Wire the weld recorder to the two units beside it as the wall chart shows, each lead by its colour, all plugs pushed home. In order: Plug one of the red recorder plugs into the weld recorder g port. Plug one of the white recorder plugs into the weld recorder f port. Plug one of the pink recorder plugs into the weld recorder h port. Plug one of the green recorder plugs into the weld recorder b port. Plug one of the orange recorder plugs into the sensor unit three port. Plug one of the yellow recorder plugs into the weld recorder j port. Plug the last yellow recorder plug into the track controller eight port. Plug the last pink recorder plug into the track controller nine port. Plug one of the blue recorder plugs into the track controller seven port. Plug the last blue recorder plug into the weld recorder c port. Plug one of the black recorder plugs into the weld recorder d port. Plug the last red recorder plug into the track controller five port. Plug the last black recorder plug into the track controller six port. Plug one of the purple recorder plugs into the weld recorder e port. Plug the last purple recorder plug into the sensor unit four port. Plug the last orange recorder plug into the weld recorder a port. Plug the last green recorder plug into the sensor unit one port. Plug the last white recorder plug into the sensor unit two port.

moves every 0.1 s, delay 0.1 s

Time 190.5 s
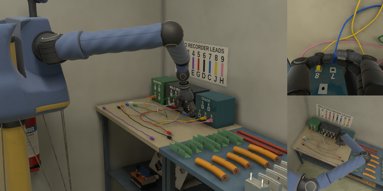C515 R564668762515598514446496584006t500484658i515511659m485513660e524536654

R518509512
R510503507
hold
R499498500
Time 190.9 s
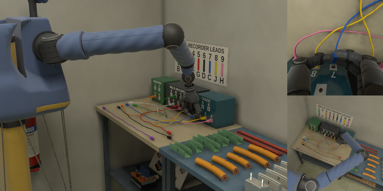C515 R571672766516598514446497584006t500484658i515511659m485513660e526539661

hold
hold
R503499503
R507500505501499499500
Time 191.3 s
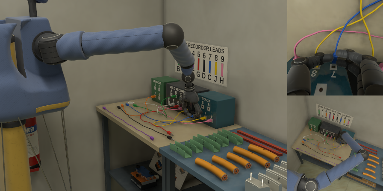C515 R571672766516598514446496584006t500484658i515511659m485513660e526539661

R508500506
R506499505
R504498503
hold
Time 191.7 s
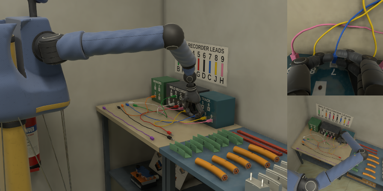C515 R574672768517597515445496584006t500484658i515511659m485513660e526540663

R501499501500500500500
hold
hold
R503498503
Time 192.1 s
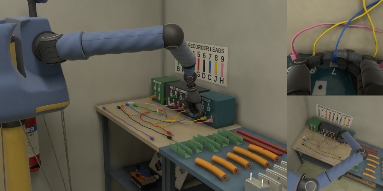C515 R575672768517598515445497584006t500484658i515511659m485513660e526540664

R507498505
R508499506
R509499506
hold
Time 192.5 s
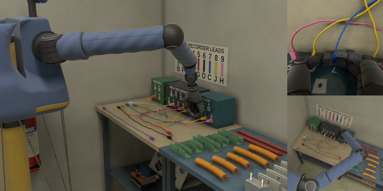C515 R577672769516598515446497584006t500484658i515511659m485513660e526540665

hold
R504499502
R502499501
hold
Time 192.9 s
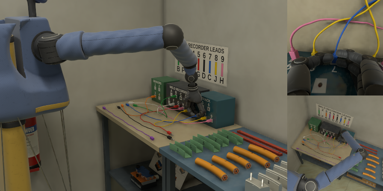C515 R577672769517597515446497584006t500484658i515511659m485513660e526540666

hold
R500498501t500517490i500488494
R499498500t500511493i500493496m500490495
Rt500501498i500503499m500501498
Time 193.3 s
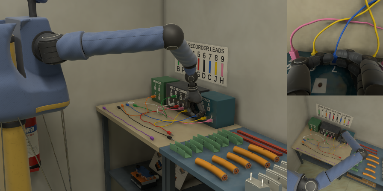C515 R577672769517597515445497584006t500484658i515511659m485513660e526540665

R498499500t500493501i500510501m500508500
Rt500491501i500511501m500509500
R497498499t500491502i500510502m500509501e500499501
R491494494t500492502i500504501m500504501
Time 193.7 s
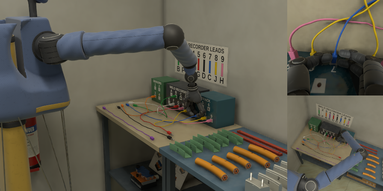C515 R576672770517597515445497584018t500480658i515520660m485520660e526540665

R484488490t500493501i500501500m500501500
R478479487
R476468488t500500499m500499500
R473456491t500503500e493478480
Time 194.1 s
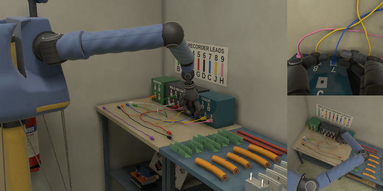C515 R570666765517597515445496584027t500473659i515523660m485523660e525537659

R469449497500498501500e493475486
R462457513499491501500e496479500
R457472529498483500500t500501500e500484516
R454488543498478500500e504491531
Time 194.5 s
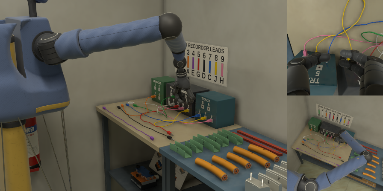C515 R557649767516597517439496579024t500476659i515522660m485522660e522527653

R454494549499477500500e505494538
R453498550499477500500e504494541
R454498549500478500500e503496542
R454499549500478500500e502498544
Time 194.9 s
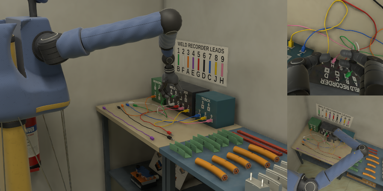C515 R538647787511598519416499555024t500476659i515522660m485522660e524523667

R455499549500478500500e501499546
R454500550500477500500e499499549
R455501549500478500500e498501548
R454502549500478500500e496502550
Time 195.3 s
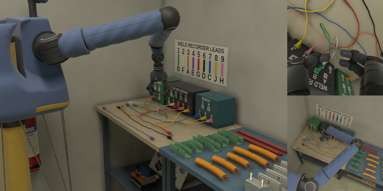C515 R520648807505598520403499526024t500476659i515522660m485522660e524521687

R455502549500478499500e494502550
R455503549501478499500e491502552
R454504549501478500500e489503553
R455504549501478500500e487504553
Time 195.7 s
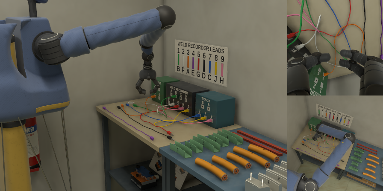C515 R501650828499598520400500494024t500476659i515522660m485522660e521520710

R455504550501477499500e484505555
R454505549501477499500e481505555
R456506548501479499500
R460512544501480499500
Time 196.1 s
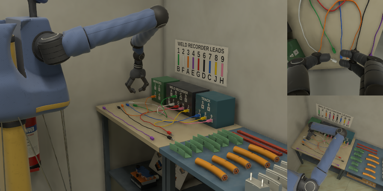C515 R483652849493598519408501462024t500476659i515522660m485522660e514521733

R467520535501484499500
R477531524501490500500e488523532
R486538514e493528523
R493534507
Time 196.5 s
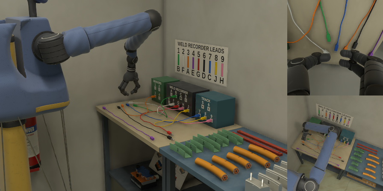C515 R471663862490598517417501444024t500476659i515522660m485522660e506526752

R496525503
R497513501
hold
R499499500
